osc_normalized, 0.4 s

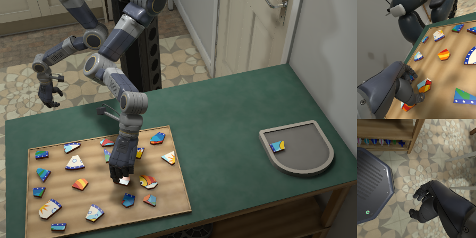R 171 -295 544, -56 0 -83, 83 0 -56, 32, tips 15 23 124, 21 70 125, 4 70 125, -12 70 122, -28 73 109. L 564 380 877, 0 0 -100, -99 -17 0, 30, tips 15 -16 124, 15 -78 125, 6 -44 74, -10 -40 66, -22 -39 60. Base. Camera 1162 935 1984, -59 -34 -74, -48 88 -2

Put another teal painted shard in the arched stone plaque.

[0.000, 0.000, 0.000, 0.000, 0.000, 0.000, 0.34, 0.000, 0.000, 0.000, 0.000, 0.000, 0.000, 0.000, 0.000, 0.000, 0.000, 0.000, 0.000, 0.000, 0.000, 0.000, -0.002, 0.003, -0.103, -0.013, -0.005, -0.013, 0.38, 0.000, 0.000, 0.000, 0.000, 0.000, 0.000, 0.000, 0.000, 0.000, 0.000, 0.000, 0.000, 0.000, 0.000, 0.000, 0.000, 0.000, 0.000]
